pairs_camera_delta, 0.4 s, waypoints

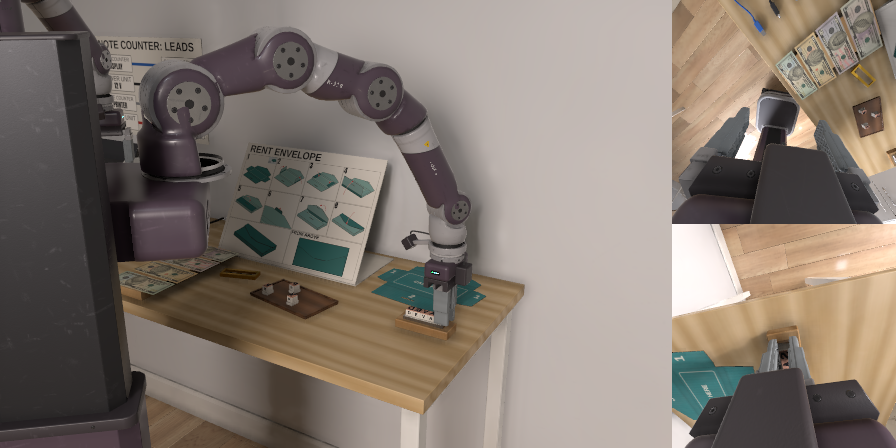R 210 178 1254, 2 95 32, -55 28 -79, 16. L -485 -115 1359, 1 95 32, 99 -6 15, 94. Base. Camera 614, -1 -95 -32

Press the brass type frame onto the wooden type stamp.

R: position x=+0 y=-3 z=-1 rotation rx=+0.0 ry=+0.0 rz=-0.1 grip=+15 | L: position x=+0 y=+0 z=+0 rotation rx=+0.0 ry=+0.0 rz=-0.1 | base forward=+0 left=+0 turn_left=+0.0
